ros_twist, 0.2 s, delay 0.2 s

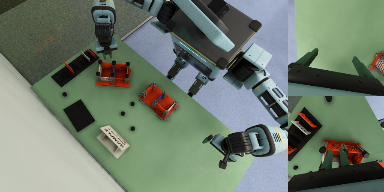R 421 -366 121, -1 0 -100, -87 50 1, 22. L 439 385 152, 0 0 -100, 0 -100 0, 110. Base. Camera 799 163 1028, -34 -21 -91, -67 74 8

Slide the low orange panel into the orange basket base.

right_twist: {linear: {x: 0.025, y: -0.206, z: -0.022}, angular: {x: 0.01, y: 0.01, z: 0.71}}
right_gripper: {position: 0.022}
left_twist: {linear: {x: 0.000, y: 0.000, z: 0.000}, angular: {x: 0.00, y: 0.00, z: 0.00}}
left_gripper: {position: 0.110}
cmd_vel: {linear: {x: 0.000, y: 0.000}, angular: {z: 0.00}}
